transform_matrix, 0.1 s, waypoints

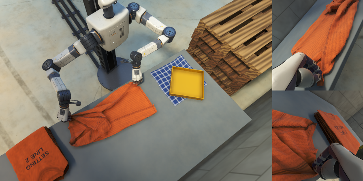R 335 -675 825, 0 0 -100, 49 -87 0, 0, tips 14 45 123, 21 49 125, 1 50 127, -13 47 122, -27 49 110. L 443 -124 817, 0 0 -100, -76 65 0, 0, tips 15 -47 123, 21 -55 125, 4 -48 126, -12 -47 122, -28 -49 109. Base. Camera 864 -555 2006, -28 29 -91, 70 71 2
right matrix: 0.871 0.491 -0.001 0.335 0.491 -0.871 -0.004 -0.675 -0.003 0.003 -1.000 0.825; gripper: 0.000; thumb: 0.014 0.045 0.123; index: 0.021 0.049 0.125; middle: 0.001 0.050 0.127; ring: -0.013 0.047 0.122; little: -0.027 0.049 0.110
left matrix: -0.650 -0.760 0.002 0.443 -0.760 0.650 -0.003 -0.124 0.001 -0.003 -1.000 0.817; gripper: 0.000; thumb: 0.015 -0.047 0.123; index: 0.021 -0.055 0.125; middle: 0.004 -0.048 0.126; ring: -0.012 -0.047 0.122; little: -0.028 -0.049 0.109
base: 0.000 0.000 0.000

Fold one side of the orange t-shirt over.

right matrix: 0.871 0.492 -0.002 0.335 0.492 -0.871 -0.004 -0.675 -0.003 0.003 -1.000 0.828; thumb: 0.019 0.070 0.111; index: 0.019 0.033 0.117; middle: 0.005 0.039 0.121
left matrix: -0.650 -0.760 0.000 0.442 -0.760 0.650 -0.001 -0.123 0.001 -0.001 -1.000 0.818; thumb: 0.017 -0.060 0.117; index: 0.021 -0.047 0.122; middle: 0.004 -0.043 0.123; little: -0.028 -0.050 0.109
